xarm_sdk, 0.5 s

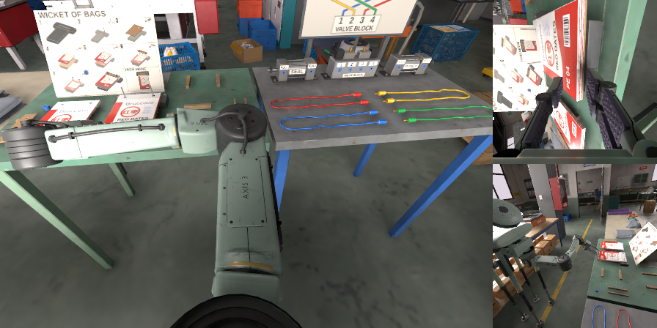R 777 324 61, 84 0 -54, -54 0 -84, 34. Base. Camera 236 -10 450, 70 -8 -71, -11 -99 0
arm.set_servo_cartesian([777.2, 324.3, 61.3, -122.8, 0.0, -89.8])
arm.set_gripper_position(242)
base.move(0.0, 0.0, 0.0)

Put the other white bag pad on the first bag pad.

arm.set_servo_cartesian([767.4, 449.7, 70.8, -109.9, -0.4, -90.8])
base.move(0.1, 0.0, 0.0)
